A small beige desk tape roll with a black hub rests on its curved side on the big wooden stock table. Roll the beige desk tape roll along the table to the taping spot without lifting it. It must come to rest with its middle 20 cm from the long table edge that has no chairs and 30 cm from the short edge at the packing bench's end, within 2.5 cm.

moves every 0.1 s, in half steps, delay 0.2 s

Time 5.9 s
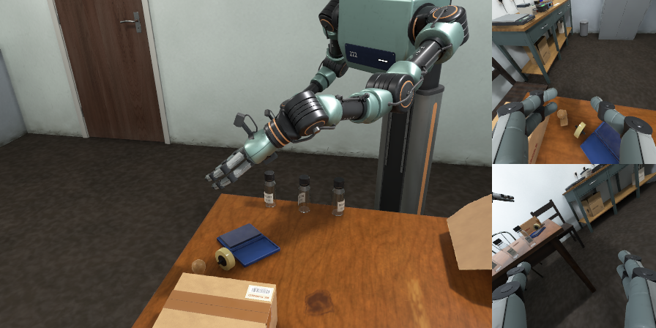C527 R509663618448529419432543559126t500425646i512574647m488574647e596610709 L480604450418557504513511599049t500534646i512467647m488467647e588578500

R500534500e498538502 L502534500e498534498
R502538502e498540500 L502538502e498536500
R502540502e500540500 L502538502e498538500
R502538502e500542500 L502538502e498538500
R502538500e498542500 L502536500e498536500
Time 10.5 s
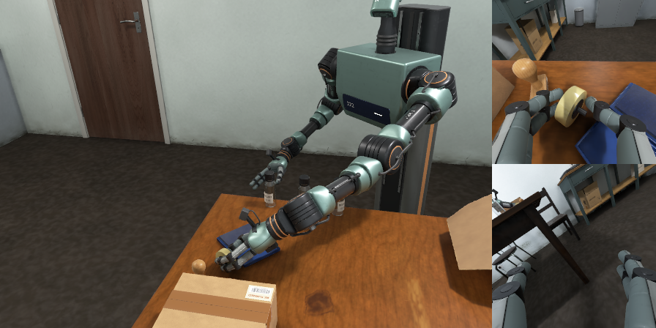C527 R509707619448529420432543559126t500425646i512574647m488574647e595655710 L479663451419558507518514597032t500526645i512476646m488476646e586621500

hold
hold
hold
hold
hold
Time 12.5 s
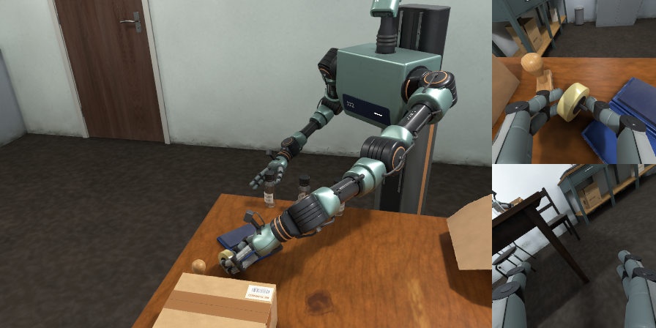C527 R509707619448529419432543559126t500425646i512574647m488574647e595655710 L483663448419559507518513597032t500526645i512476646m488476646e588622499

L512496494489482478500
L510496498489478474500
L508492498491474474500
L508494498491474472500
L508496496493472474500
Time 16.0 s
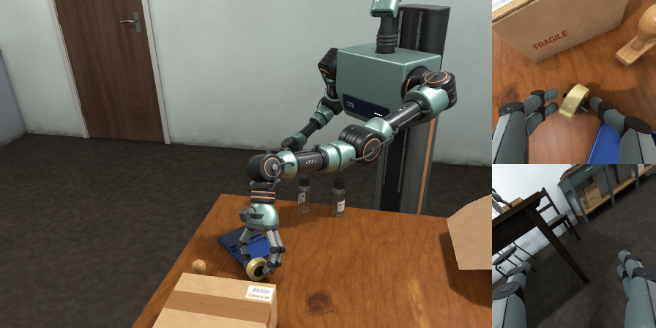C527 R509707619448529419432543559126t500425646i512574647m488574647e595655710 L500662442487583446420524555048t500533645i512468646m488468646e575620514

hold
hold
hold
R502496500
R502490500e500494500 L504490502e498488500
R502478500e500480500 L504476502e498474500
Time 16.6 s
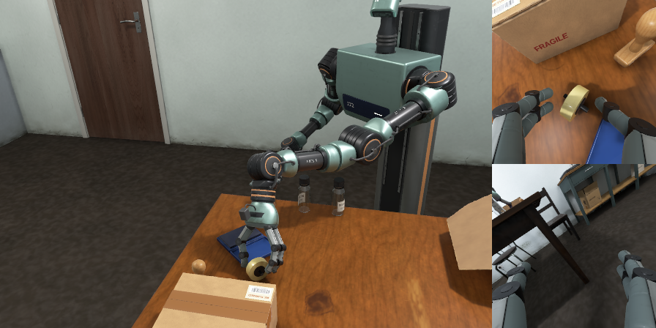C527 R509707619448529420432543559126t500425646i512574647m488574647e595655710 L499661442487583446420524555062t500540645i512461646m488461646e575620514

R502462502e500464500 L502460502500500500500e498458500
R502450502e498454504 L502448500e498450498
R502444500e494450508 L504442500e498450498
R500448500e496456504 L504450500e500454498
R500452500e498456502 L502454502e500454500
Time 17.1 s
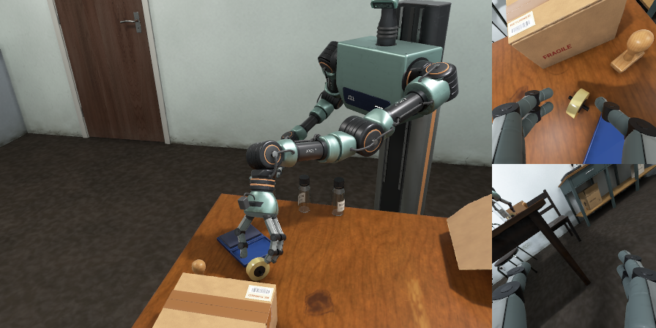C527 R509698619448529419432543559126t500425646i512574647m488574647e595648711 L499652442487583446420524555062t500540645i512461646m488461646e575613514

R500456502e500458498 L502458502e500454500
R502456500e500460498 L504456502e500454500
R502454500e500458498 L504454500e500454500
R502456500e500460498 L504456500e500454500
R502460502e500460496 L502460500e500454500
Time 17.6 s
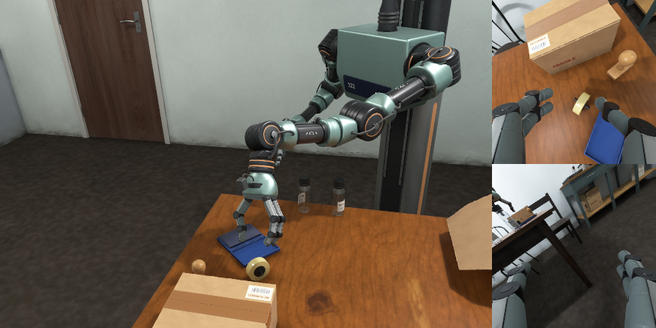C527 R509686618448529419432543559126t500425646i512574647m488574647e595636712 L499640442487583446420524555062t500540645i512461646m488461646e575601514

R502470502e504468490 L502470502e500458500
R500482500e504480490 L502482502e500472500
hold
hold
L502496500
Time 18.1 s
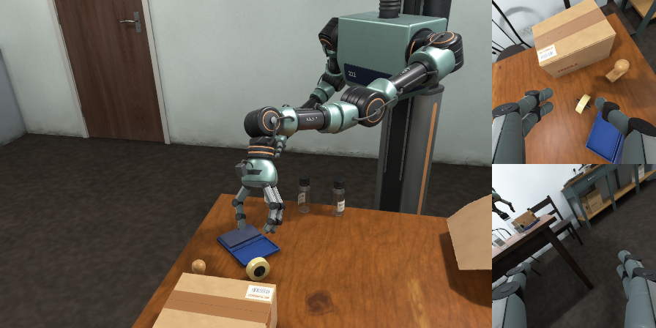C527 R509678618448529420432543559126t500425646i512574647m488574647e596627710 L500633442487583446420524555062t500540645i512461646m488461646e575591514

hold
Lt500498500i500502500m500502500
L506500500500506502500t500495500i500505500m500505500
L508506500502516504500
L512514500504524506500t500495500i500505500m500505500
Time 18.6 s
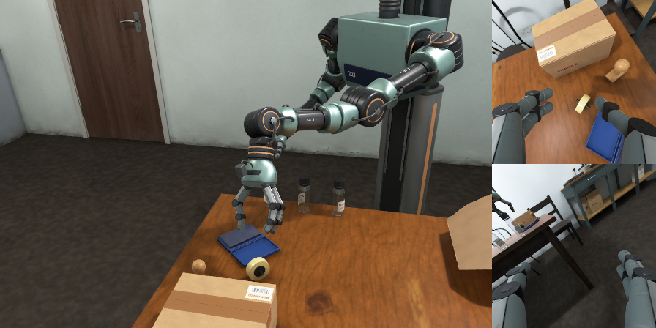C527 R509678618448529420432543559126t500425646i512574647m488574647e596627710 L499633442487583446421524556061t500540645i512462646m488462646e575591514

L512518500504530506500t500495500i500505500m500505500
L512520502504532506500i500502500m500502500
R502498502 L512520502502534508500t500499500
L512518502504534508500t500498500i500502500m500502500
L512518500504532508500t500499500i500501500m500501500
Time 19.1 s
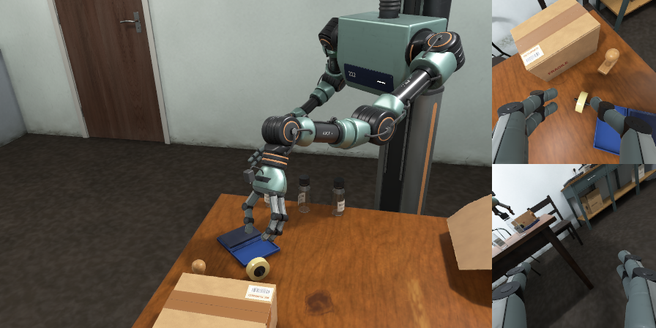C527 R509678618448529419432543559126t500425646i512574647m488574647e596627710 L501637442471584454435518574048t500533645i512468646m488468646e583604512

L512518500504532508500t500497500i500502500m500502500
L512522500504534508500t500500501i500501500m500501500
L512520500504534508500t500501500
L512518500504534508500t500501500
L510518500504534508500
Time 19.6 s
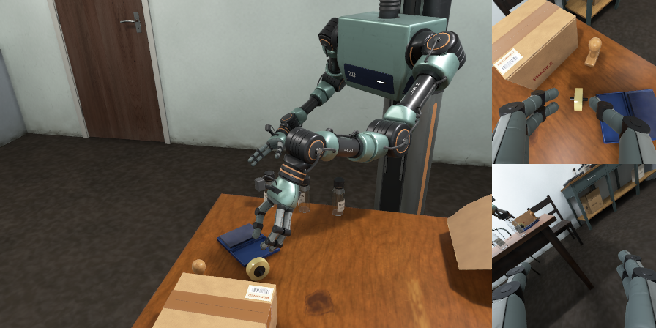C527 R509678619448529419432543559126t500425646i512574647m488574647e595627710 L503643442453582468460512591045t500531646i512469646m488469646e592613507

L510520500504534508500
L510520500504530508500
L510516500502528508500
L508512500502524506500
L508508500502516504500
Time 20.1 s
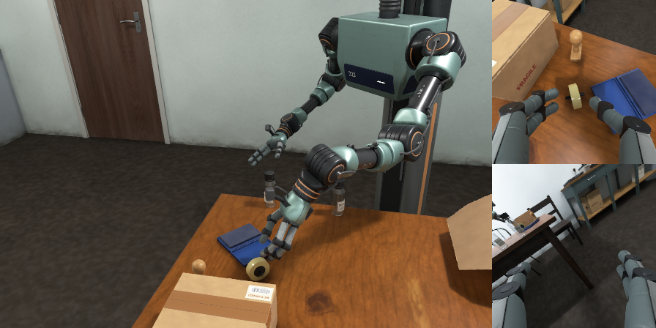C527 R509678618448529420432543559126t500425646i512574647m488574647e595627710 L505649442441580487487507599045t500532646i512469646m488469646e599614502

L504504502502510502500
hold
L502498500500502500500
hold
hold
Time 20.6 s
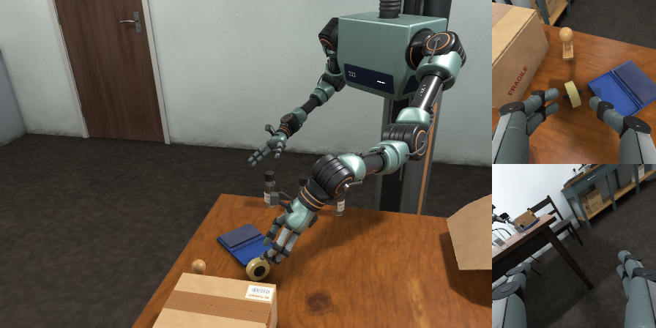C527 R509678618448529420432543559126t500425646i512574647m488574647e595627710 L506651443438578495499505600045t500532646i512469646m488469646e601613499

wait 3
L500496502
hold
L500498502
hold
hold
L496514498
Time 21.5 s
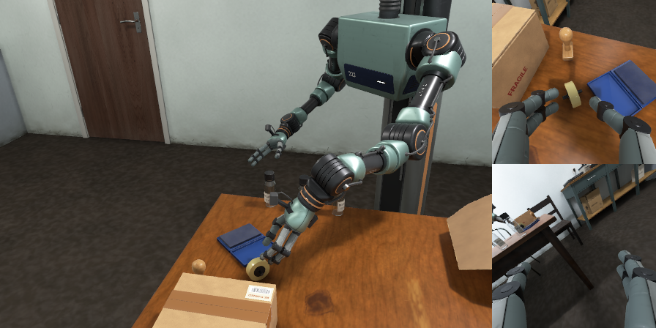C527 R509678618448529420432543559126t500425646i512574647m488574647e596627710 L506651443438578495499505600045t500532646i512469646m488469646e600612499

L490530496
L488540494
L488540494
L490536496
L492532496t500495500i500504500m500504500
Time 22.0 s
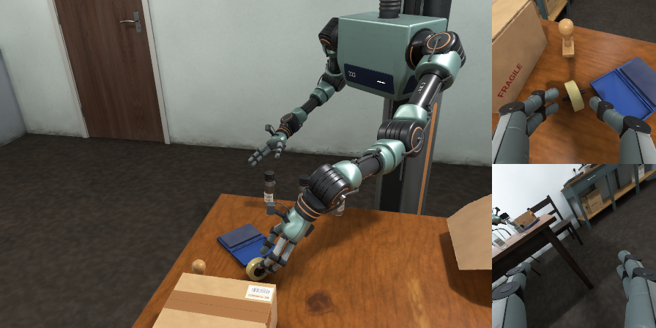C527 R509678618448529420432543559126t500425646i512574647m488574647e595627710 L504658441438578495499505600045t500532646i512469646m488469646e598610500

L494522498i500505500m500505500
L496514500t500495500
L498506502500496500500t500495500i500505500m500505500
L498502504500494500500t500497499i500501500m500501500
L498500504500494500500t500495499i500503500m500503500
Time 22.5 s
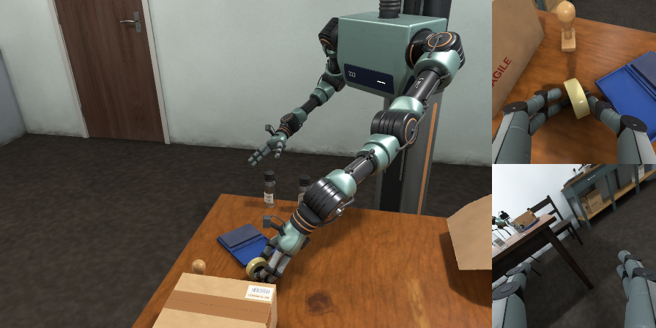C527 R509678618448529420432543559126t500425646i512574647m488574647e595627710 L501664441438578495499505600036t500527646i512474646m488474646e593603499

L500498502500496502500t500499500i500501500m500501500
Lt500496499i500503499m500503499
L504498502500498500500t500499500i500501500m500501500
Lt500501500
Lt500502501
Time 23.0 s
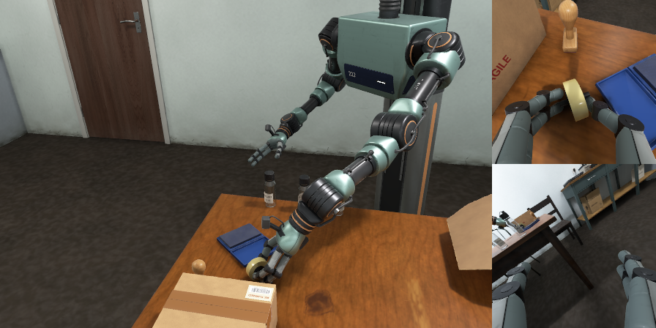C527 R509678618448529420432543559126t500425646i512574647m488574647e596627710 L501665441438578493495505600028t500522645i512477646m488477646e593605500

hold
hold
L512500506
L526500511498500500500
L541500518
L549498522500496498500
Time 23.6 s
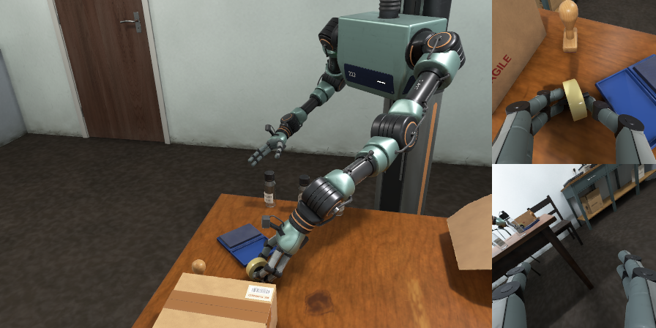C527 R509678618448529420432543559126t500425646i512574647m488574647e595627710 L501665441438578493494505600029t500524646i512477646m488477646e595607500

L541498522500486498500
L529498519500474498500
L517496515500468498500
L513496514500466496500
L513498514500464498500
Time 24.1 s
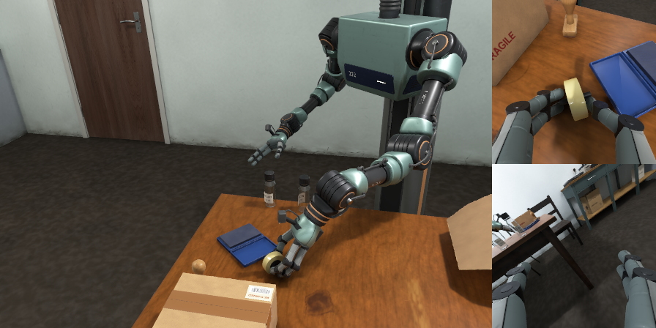C527 R509678618448529420432543559126t500425646i512574647m488574647e595627710 L511665446440579486484506599029t500524646i512477646m488477646e607624505

L515498515502464498500
L517498517502464498500
L515496519500464498500
L513498520500464496500
L511496520500464498500
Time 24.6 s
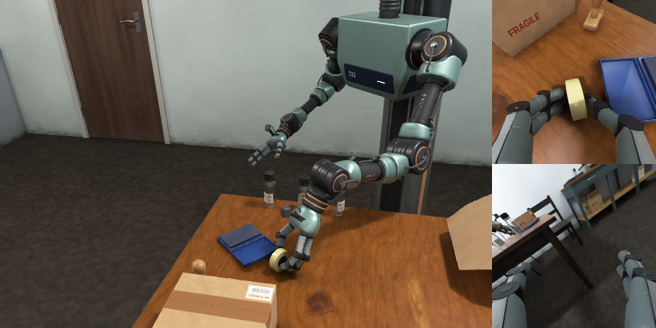C527 R509678618448529420432543559126t500425646i512574647m488574647e595627710 L515665449450580468454506588029t500524646i512477646m488477646e609630513

L511498522500470498500
L515500525500480500500
L523498537502498500500
L532498551502510498500
L540498560502510496500
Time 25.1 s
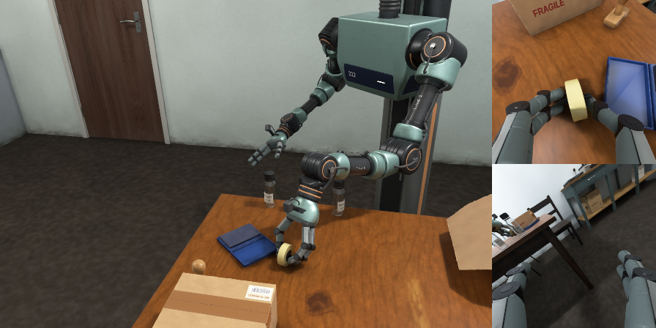C527 R509678619448529420432543559126t500425646i512574647m488574647e595627710 L519665454462581456431507572029t500524646i512477646m488477646e607634521

L541498566502504496500
L536498561502500496500
L530498551
L521500535502500498500
L513500522
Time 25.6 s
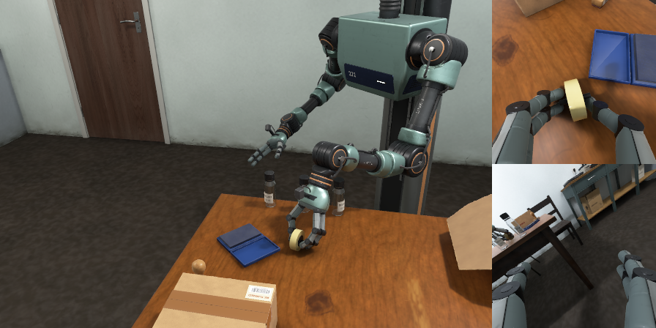C527 R509678619448529419432543559126t500425646i512574647m488574647e595627710 L528665470462583459435508576029t500524646i512477646m488477646e616642531

L504498506
L500500496
L498498492
L498498494
hold
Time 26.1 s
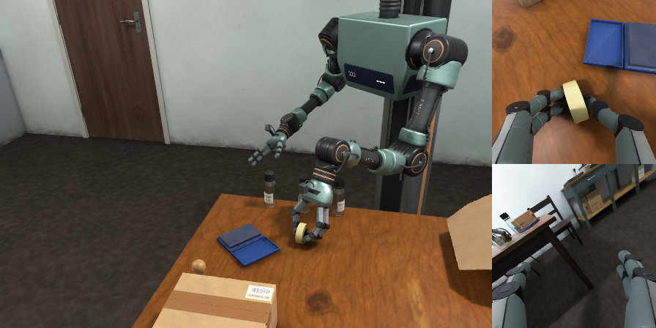C527 R509678619448529419432543559126t500425646i512574647m488574647e595627710 L531665474463583460435508576029t500524646i512477646m488477646e617643535

hold
hold
hold
hold
hold
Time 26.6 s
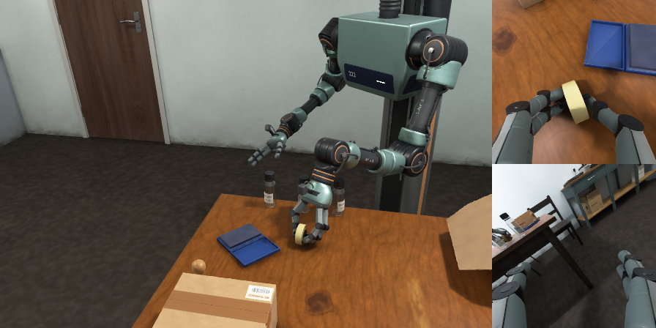C527 R509678619448529419432543559126t500425646i512574647m488574647e595627710 L530665473463584460435508576029t500524646i512477646m488477646e617643534

hold
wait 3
Lt500502500i500498500m500498500
L504498502t500504500i500496500m500496500
Lt500505500i500495500m500495500
Li500497500m500497500
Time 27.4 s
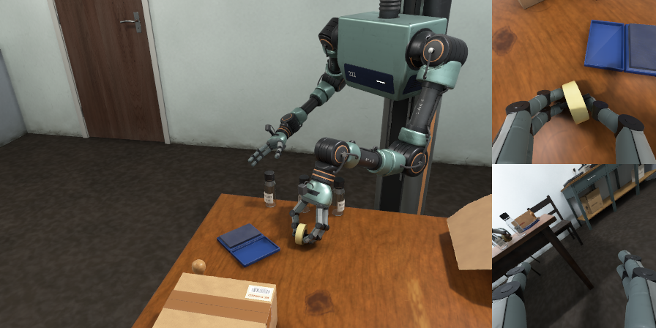C527 R509678619448529420432543559126t500425646i512574647m488574647e595627710 L530665473463584460435508576030t500524646i512477646m488477646e617643534

L502498502
Lt500504500i500496500m500496500
L502496502t500505500i500495500m500495500
L504494500500502500500t500503500i500496500m500496500
L504488502t500508500i500491500m500491500
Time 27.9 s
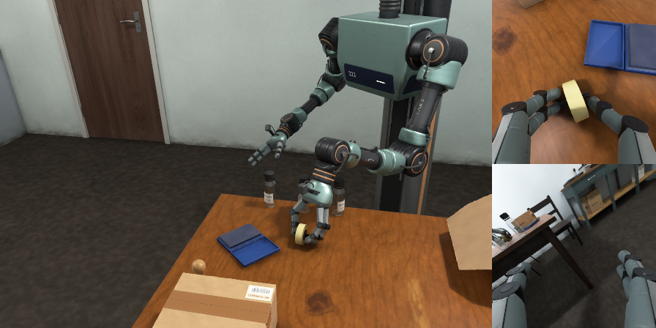C527 R509678619448529420432543559126t500425646i512574647m488574647e595627710 L530665474463584460435508576042t500530646i512471646m488471646e617643534

L504480504500502500500i500493500m500493500
L504462506
L506444508
L510428512
L514418511t500504500i500496500m500496500
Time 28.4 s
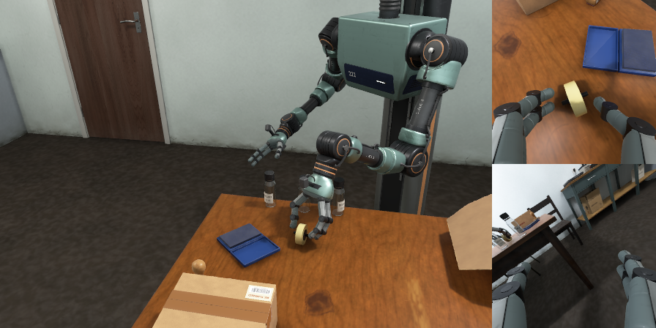C527 R509678619448529420432543559126t500425646i512574647m488574647e595627710 L531659475462584460436508577058t500539646i512463646m488463646e617643534

L516414511t500512500i500488500m500488500
L518416507t500514500i500485500m500485500
L518426505
L516440503i500494500m500494500
L512456502
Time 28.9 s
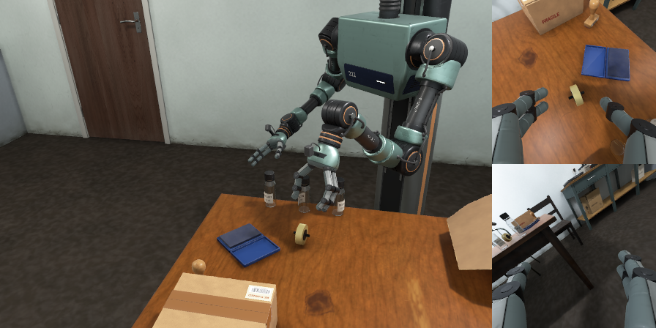C527 R509678619448529419432543559126t500425646i512574647m488574647e595627710 L535638477462583460436508577082t500550646i512451647m488451647e612640531

L510472500
L506486500
hold
hold
hold
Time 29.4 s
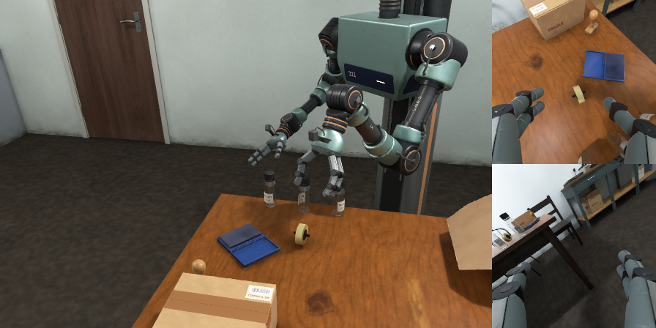C527 R509678619448529420432543559126t500425646i512574647m488574647e595627710 L537630478462584460436508577088t500553646i512448647m488448647e609637527

hold
hold
L502500500
hold
hold
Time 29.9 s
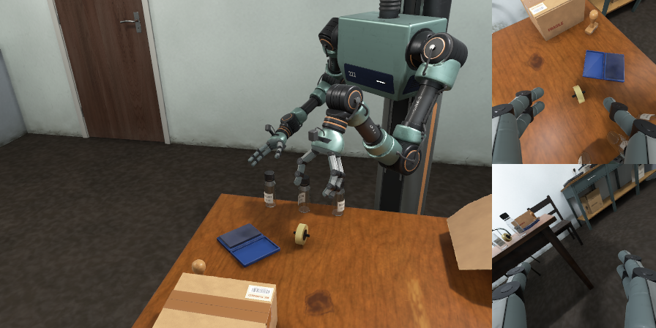C527 R509678619448529420432543559126t500425646i512574647m488574647e595627710 L537630478462584460436508577088t500553646i512448647m488448647e609637527

hold
hold
hold
hold
hold
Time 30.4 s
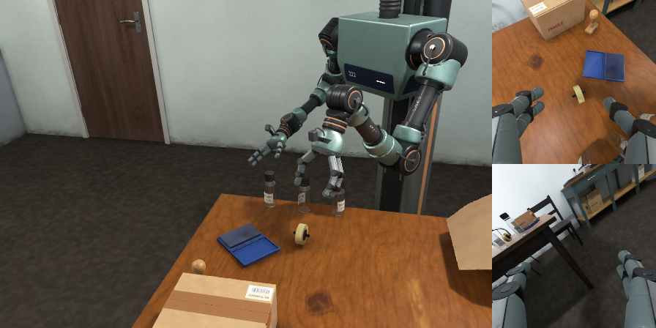C527 R509678619448529420432543559126t500425646i512574647m488574647e595627710 L537630478462584460436508577088t500553646i512448647m488448647e609637527

done
